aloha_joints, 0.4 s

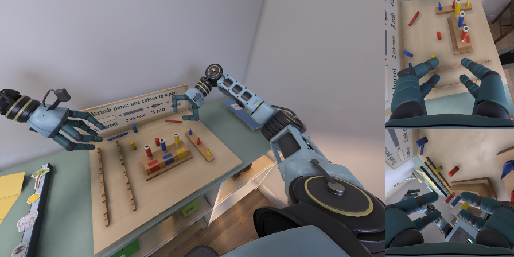R joints 66 53 -48 77 -58 90 -32, 530 -212 146, -3 81 -59, -57 -50 -65, 33, tips 19 -25 109, 19 25 109, -19 24 110, -19 -24 109. L joints 81 31 -55 77 -74 95 -140, 523 65 184, -11 -60 -79, -98 17 0, 39, tips 19 28 131, 19 -28 131, -19 -28 131, -19 28 131. Torso joints 582. Base. Camera 126 -44 469, 64 -38 -67, -51 -86 0
[1.413, 0.533, -0.960, 1.349, -1.291, 1.657, -2.450, 0.35, 0.019, 0.028, 0.131, 0.019, -0.028, 0.131, -0.019, -0.028, 0.131, -0.019, 0.028, 0.131, 1.148, 0.922, -0.829, 1.342, -1.019, 1.573, -0.558, 0.29, 0.019, -0.025, 0.109, 0.019, 0.025, 0.109, -0.019, 0.024, 0.110, -0.019, -0.024, 0.109, 0.582, 0.000, 0.000, 0.000]

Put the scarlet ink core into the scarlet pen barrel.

[1.414, 0.532, -0.960, 1.343, -1.292, 1.659, -2.454, 0.35, 0.019, 0.028, 0.131, 0.019, -0.028, 0.131, -0.019, -0.028, 0.131, -0.019, 0.028, 0.131, 1.157, 0.845, -0.799, 1.236, -1.245, 1.471, -1.314, 0.29, 0.019, -0.024, 0.110, 0.019, 0.025, 0.110, -0.019, 0.024, 0.110, -0.019, -0.024, 0.110, 0.582, 0.000, 0.000, 0.000]
